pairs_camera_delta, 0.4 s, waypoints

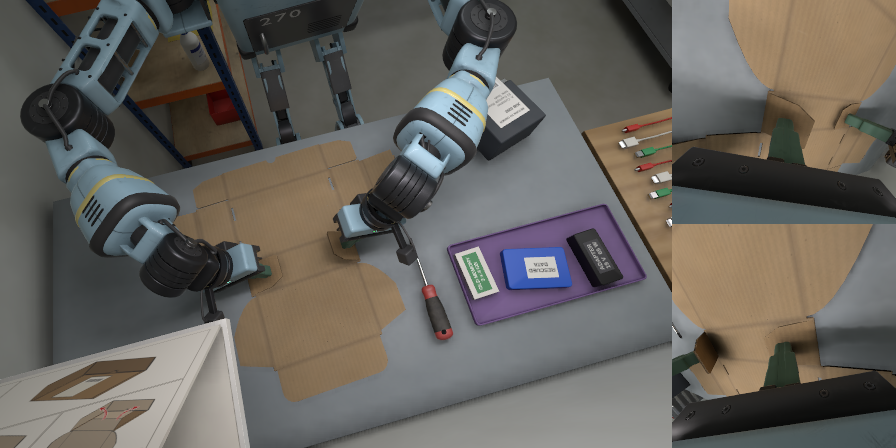R -141 93 695, 44 17 88, -85 40 34, 0. L 22 34 688, -37 42 83, -88 14 -46, 0. Base. Camera 703, -4 -32 -95

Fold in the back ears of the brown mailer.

R: position x=-1 y=-1 z=-3 rotation rx=-0.1 ry=-0.7 rz=+0.2 | L: position x=-14 y=+11 z=+14 rotation rx=+0.2 ry=+0.7 rz=-0.3 grip=+1 | base forward=+0 left=+0 turn_left=+0.0
